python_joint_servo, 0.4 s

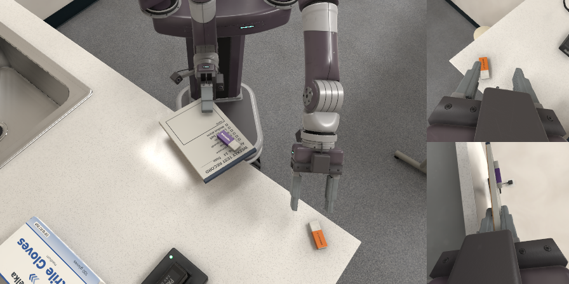R joints -33 6 78 93 37 -90 -91, 472 -80 957, 100 -7 3, -3 -1 100, 14. L joints -5 59 -8 64 14 16 -17, 767 112 1004, 74 -13 -66, -18 -98 0, 60. Torso joints 657. Camera 1038 -114 1739, -52 4 -86, 10 100 -1
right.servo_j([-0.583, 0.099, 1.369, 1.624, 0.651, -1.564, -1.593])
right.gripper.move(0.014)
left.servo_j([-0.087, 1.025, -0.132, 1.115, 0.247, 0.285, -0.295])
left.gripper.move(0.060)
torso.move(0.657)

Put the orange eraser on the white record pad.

right.servo_j([-0.584, 0.101, 1.373, 1.620, 0.652, -1.574, -1.592])
right.gripper.move(0.000)
left.servo_j([-0.082, 1.201, -0.163, 0.913, -0.121, 0.325, 0.140])
